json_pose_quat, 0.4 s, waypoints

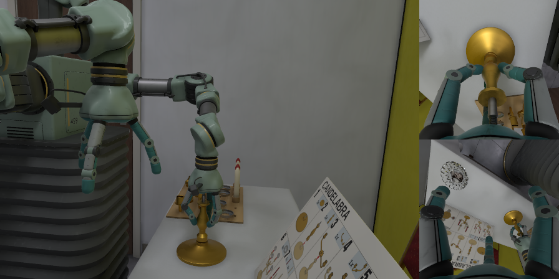R 330 -329 308, 0 0 -100, 0 100 0, 142, tips 0 -82 147, 71 41 147, -71 41 147. L 471 -39 98, 0 1 -100, -95 -31 -1, 26, tips 0 26 146, 16 -11 146, -15 -10 146. Base. Camera 551 -845 464, -9 98 -17, 99 10 4
{"right": {"position": [0.330, -0.329, 0.308], "rotation": [0.002, -0.001, -1.000, 0.000], "gripper": 0.142, "thumb": [0.000, -0.082, 0.147], "index": [0.071, 0.041, 0.147], "middle": [-0.071, 0.041, 0.147]}, "left": {"position": [0.471, -0.039, 0.098], "rotation": [0.004, -0.809, 0.587, 0.000], "gripper": 0.026, "thumb": [0.000, 0.026, 0.146], "index": [0.016, -0.011, 0.146], "middle": [-0.015, -0.010, 0.146]}, "base": [0.000, 0.000, 0.000]}

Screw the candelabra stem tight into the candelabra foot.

{"right": {"position": [0.329, -0.329, 0.309]}, "left": {"position": [0.467, -0.041, 0.099], "rotation": [-0.001, -0.465, 0.885, 0.004], "gripper": 0.012, "thumb": [0.000, 0.007, 0.137], "index": [-0.009, 0.007, 0.128], "middle": [0.010, 0.007, 0.129]}}
